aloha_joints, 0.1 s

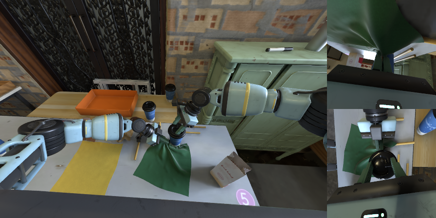R joints 111 28 -108 91 110 -54 -48, 493 -46 168, -9 42 -90, 98 21 0, 52. L joints 86 29 -100 86 107 -33 127, 476 5 51, -1 -70 -71, 100 -1 0, 2. Torso joints 459. Base. Head 3 45. Camera 161 4 628, 71 4 -71, 5 -100 0
[1.509, 0.511, -1.737, 1.507, 1.861, -0.575, 2.220, 0.02, 1.946, 0.485, -1.884, 1.596, 1.924, -0.942, -0.834, 0.47, 0.459, 0.000, 0.000, 0.000, 0.054, 0.786]

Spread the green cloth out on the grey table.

[1.510, 0.517, -1.735, 1.510, 1.861, -0.577, 2.218, 0.01, 1.941, 0.481, -1.888, 1.593, 1.918, -0.936, -0.833, 0.47, 0.459, 0.000, 0.000, 0.000, 0.054, 0.786]
